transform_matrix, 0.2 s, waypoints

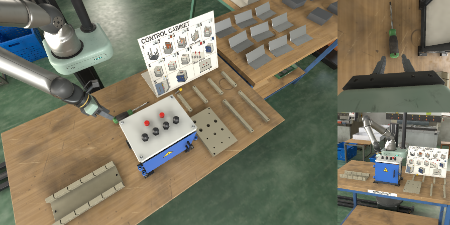R 489 34 63, 28 42 -86, 93 10 35, 45. Base. Camera 933 76 750, -40 26 -88, 52 85 2
matrix: -0.233 0.931 0.280 0.489 0.902 0.100 0.421 0.034 0.364 0.350 -0.863 0.063; gripper: 0.045
base: 0.000 0.000 0.000

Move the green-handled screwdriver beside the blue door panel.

matrix: -0.127 0.991 0.052 0.505 0.912 0.096 0.399 0.042 0.390 0.098 -0.916 0.048
